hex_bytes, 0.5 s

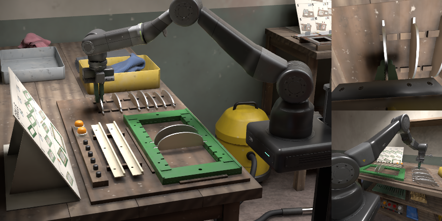R -247 714 1947, 0 100 0, 95 0 30, 5. Base. Camera 1625, 0 36 93, 100 0 0

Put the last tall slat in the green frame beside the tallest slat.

7B88275E3800800800FFA800800800
